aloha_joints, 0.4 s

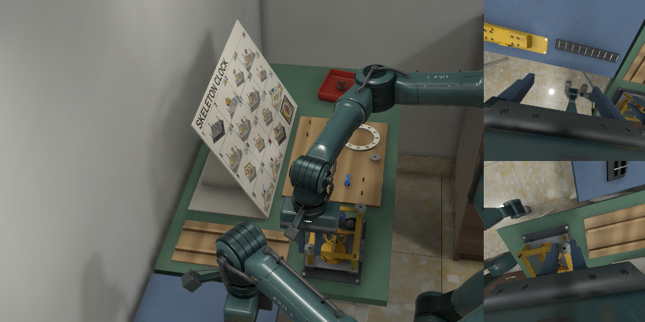R joints 83 7 -87 82 -97 91 166, 453 39 74, 0 0 -100, 100 -1 0, 22. L joints 97 51 -88 85 94 -98 34, 515 307 173, 0 0 -100, 0 -100 0, 110. Torso joints 338. Base. Camera 323 913 1139, 21 -70 -68, -97 -22 -7
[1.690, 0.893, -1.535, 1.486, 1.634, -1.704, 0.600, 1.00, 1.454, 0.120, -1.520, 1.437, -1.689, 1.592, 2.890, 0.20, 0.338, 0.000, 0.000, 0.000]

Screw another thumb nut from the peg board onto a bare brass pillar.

[1.690, 0.893, -1.535, 1.486, 1.634, -1.704, 0.600, 1.00, 1.471, 0.120, -1.542, 1.437, -1.671, 1.577, 2.173, 0.34, 0.338, 0.000, 0.000, 0.000]
